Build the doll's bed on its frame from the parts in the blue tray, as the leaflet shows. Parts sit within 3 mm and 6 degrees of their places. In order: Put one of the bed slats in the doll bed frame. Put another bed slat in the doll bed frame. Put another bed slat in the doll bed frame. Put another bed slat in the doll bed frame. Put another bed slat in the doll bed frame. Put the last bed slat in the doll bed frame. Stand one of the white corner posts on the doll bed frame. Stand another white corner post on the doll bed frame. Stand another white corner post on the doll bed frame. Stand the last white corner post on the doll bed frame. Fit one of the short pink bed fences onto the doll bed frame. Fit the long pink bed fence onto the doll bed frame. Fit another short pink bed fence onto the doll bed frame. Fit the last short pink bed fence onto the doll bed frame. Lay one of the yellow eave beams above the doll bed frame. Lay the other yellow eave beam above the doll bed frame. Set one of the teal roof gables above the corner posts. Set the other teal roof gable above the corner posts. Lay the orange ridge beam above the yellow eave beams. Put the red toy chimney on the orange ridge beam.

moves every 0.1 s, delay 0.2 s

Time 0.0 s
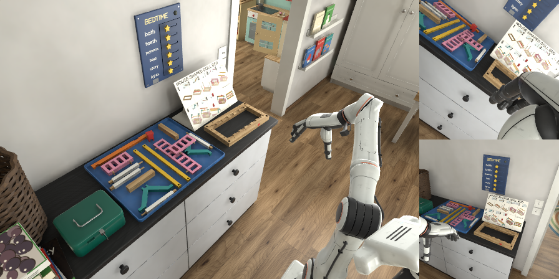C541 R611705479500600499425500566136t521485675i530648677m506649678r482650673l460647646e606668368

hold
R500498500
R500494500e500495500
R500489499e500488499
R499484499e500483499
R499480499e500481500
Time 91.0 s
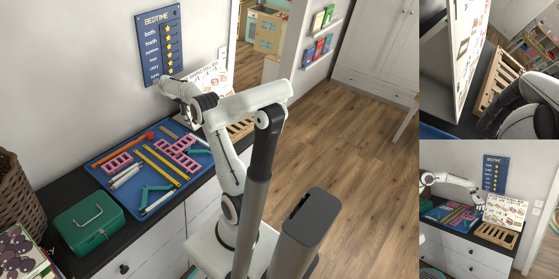C541 R479740564505599488581503559012t522550677i533583678m509583678r486557593l470555584e500644462

R471500493502497502500
R470501496502496502500
R470502499503495502500
R472505503505495502500
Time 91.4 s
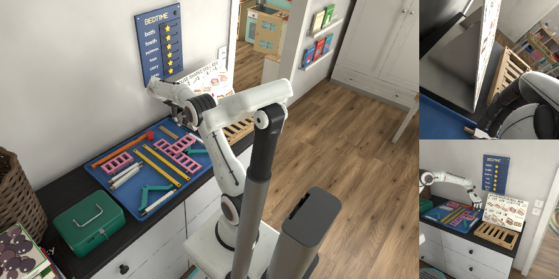C541 R466740561504599490578504562012t522550677i533583678m509583678r486557593l470555584e495645460

R474507506505495503500
R478512507505495503500
R482517506505495502500
R491519503
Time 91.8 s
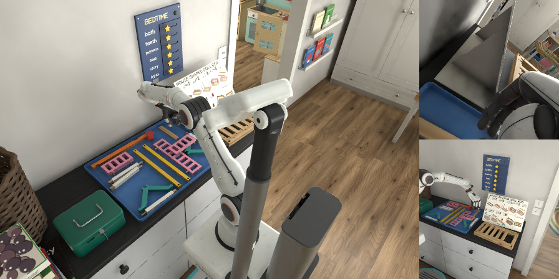C541 R453743563501600496573502568012t522550677i533583678m509583678r486557593l470555584e490648459

R497516501501499501500
R501508500
hold
R501499499
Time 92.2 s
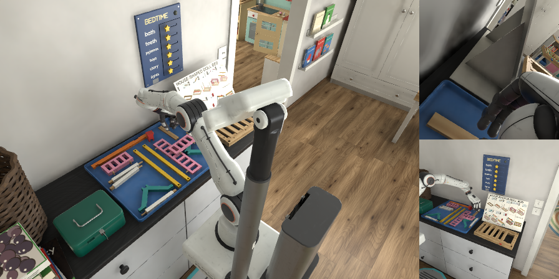C541 R449751565501600499571500571012t522550677i533583678m509583678r486557593l470555584e488651460

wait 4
R501499500
hold
hold
R501499499
hold
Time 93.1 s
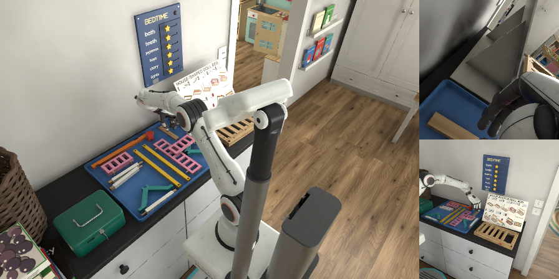C541 R450751565500600499571500571012t522550677i533583678m509583678r486557593l470555584e488651461

R501504500
R501512500501500500500
R502517500
R501516500
R501512500
hold
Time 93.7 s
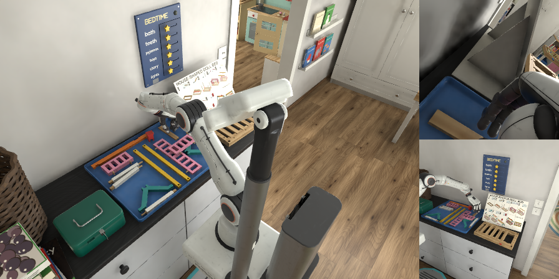C541 R450756565500600500571500571012t522550677i533583678m509583678r486557593l470555584e487652462

Rt500499500
hold
hold
Rt500505500i500494500m500495500
hold
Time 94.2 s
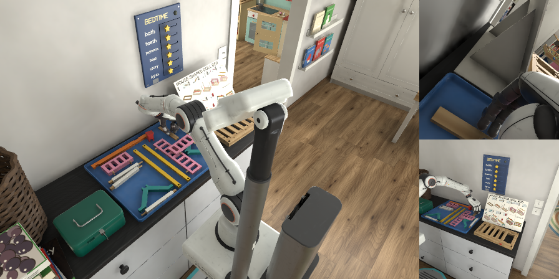C541 R450759566500600500571500571011t522550677i533583678m509583678r486557593l470555584e487654462

Rt500506500i500493499m500495500
Rt500502499i500498499m500498499
Rt500505498i500498499m500497498r500500499
Rt501509497i499497499m500495498r500500496l501501497
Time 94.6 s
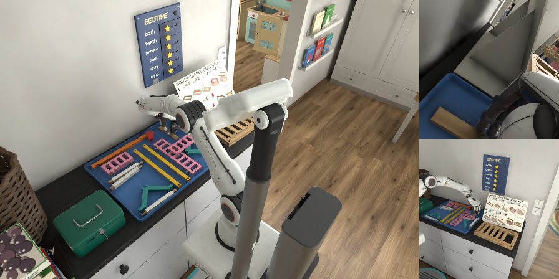C541 R450758566500600500571500571004t521553678i533576678m509580679r486557593l470555584e487654462

Rt501511496m499494497l501501496
Ri499496498r500500496
Rr500500496l501501496
Rr500501496
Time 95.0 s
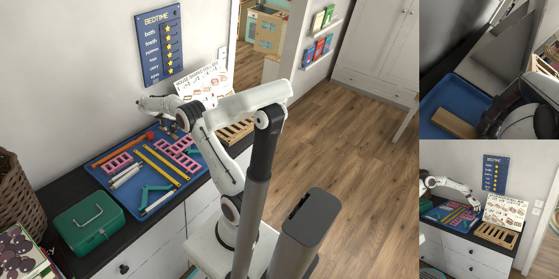C541 R450758566500600500571500571004t521553677i533575678m509580678r486557590l470556581e487654462

Ri500496499r500501496l500501497
Rr500501496l500501497
hold
R501496498r500501496l500501497
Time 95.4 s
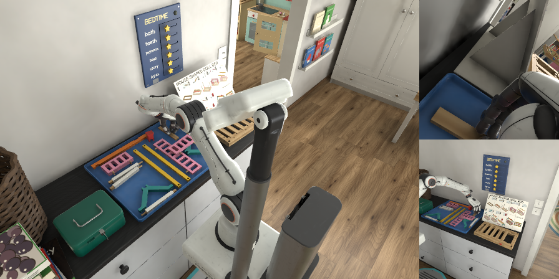C541 R450759566500600500571500571004t521553676i533575677m509580678r486558585l470558577e487654462

R501489498
R500481499
R500478499r499502498l500501499
R500479499
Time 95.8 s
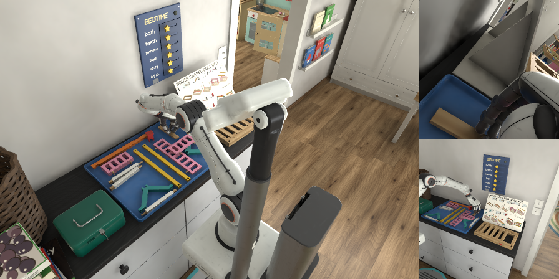C541 R450756566500600500571500571004t521553676i534575678m509580678r486559581l469559573e487653462

R501483499
R501490500
R501495500
hold
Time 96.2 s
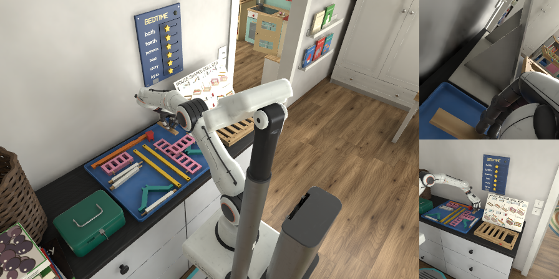C541 R450748565500600500571500571004t521553676i534575678m509580678r485560579l469560572e488650460

hold
R508490496497501499500
R517482493492501498500
R533482490485500496500
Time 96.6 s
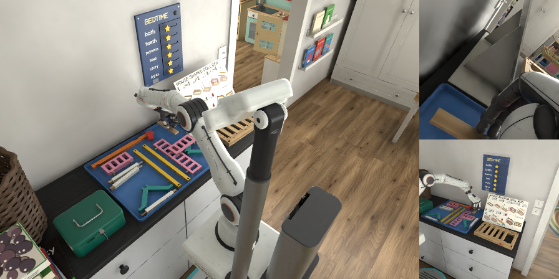C541 R450748565501600499571500571004t521553676i534575678m509580678r485560579l469560572e488650460

R547490486478498495500
R555493487476495495500
R557493491477493496500
R552493496481494498500
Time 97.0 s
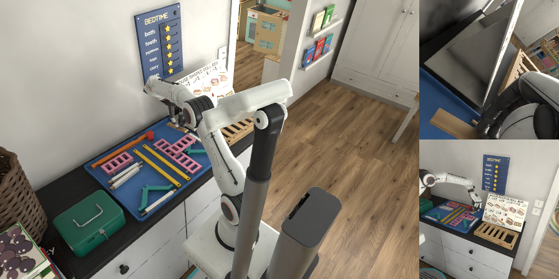C541 R466741559507597475570513570004t521553676i534575678m509580678r485560579l469560572e493648462

R545494500486496499500
R542494505489497500500
R541494509492498501500
R540495513495499501500
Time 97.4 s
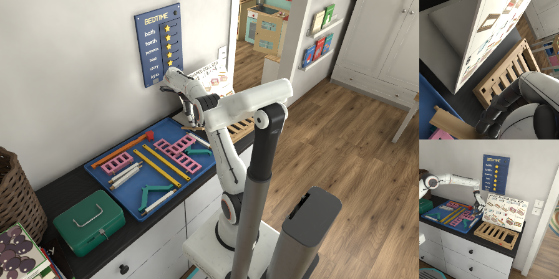C541 R488738557512587453565529570004t521553676i534575678m509580678r485560579l469560572e502650468

R538495515497499501500
R537496517500500501500
R537497518502501501500
R539498521504502500500
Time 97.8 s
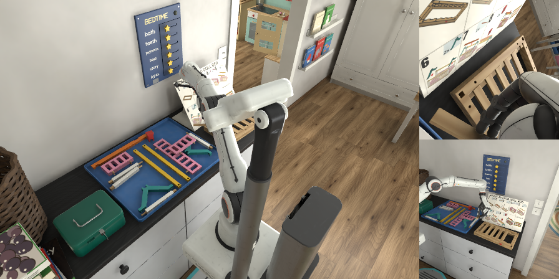C541 R504736564511584447563536569004t521553676i534575678m509580678r485560579l469560572e509653473

R541499525506503500500
R546501529508504500500
R551502532511505500500
R551503533513505500500
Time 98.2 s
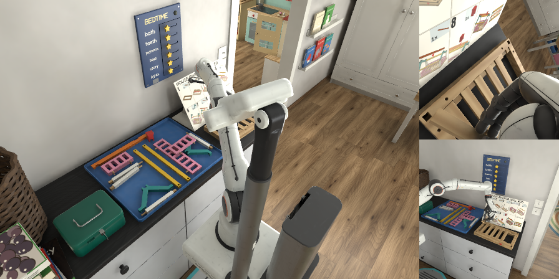C541 R522736574508587451565533568004t521553676i534575678m509580678r485560579l469560572e516657478

R550503534515505499500
R550503535517505499500
R551502534518505500500
R549500531518505500500
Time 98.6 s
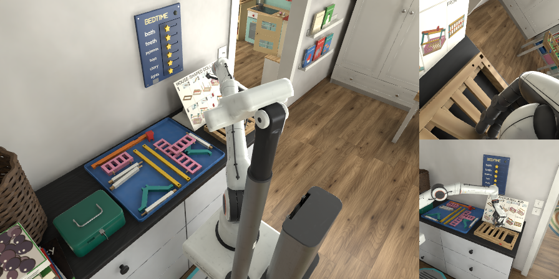C541 R544738590505594467570520568004t521553676i534575678m509580678r485560579l469560572e525662482

R543498527517504500500
R531497520514503500500
R518497511509502501500
R514496507507501500500
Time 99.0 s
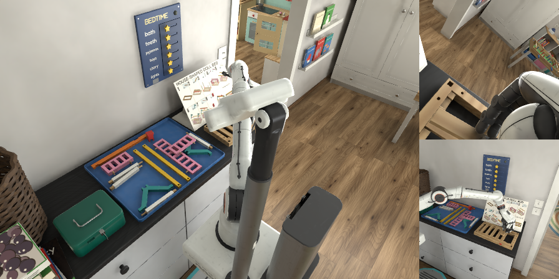C541 R564739604503599488575506566004t521553676i534575678m509580678r485560579l469560572e534664483

R514498506507501500500
R512502505506501500500
R511506504505501500500
R507511502
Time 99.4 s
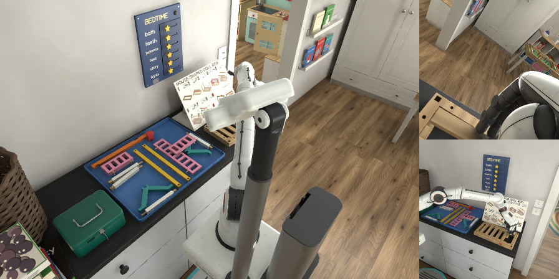C541 R570739609501600498576500565004t521553676i534575678m509580678r485560579l469560572e538663482

R503514500502500500500
R500515499
R500512498501500500500
R500506499
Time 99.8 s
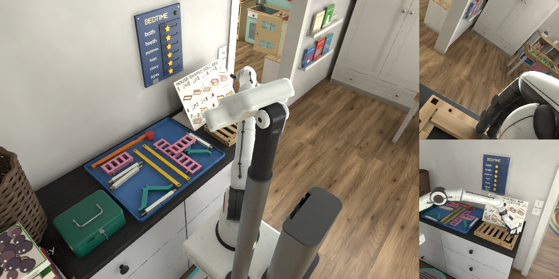C541 R573745610501600501576498565004t521553676i534575678m509580678r485560579l469560572e539663482

hold
hold
hold
hold
hold
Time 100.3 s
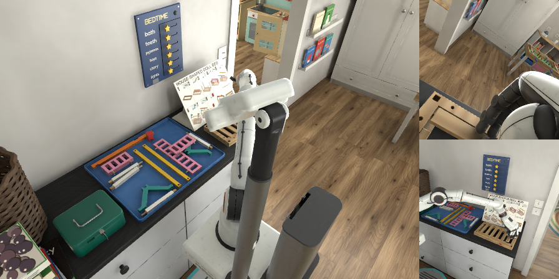C541 R573748610501600502576498565004t521553676i534575678m509580678r485560579l469560572e539664483

R499498498
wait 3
R499502499499500499500
R498505499497500498500
R498505499496500498500
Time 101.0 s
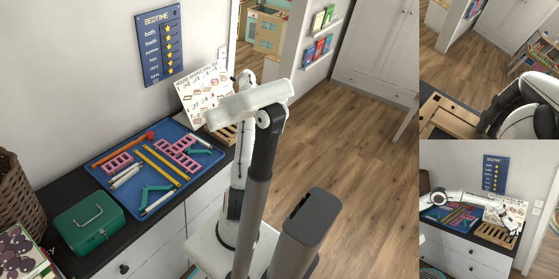C541 R572747610501600502576498565004t521553676i534575678m509580678r485560579l469560572e539663482

R498504499497500498500
R499503499
R500504498
R501502499
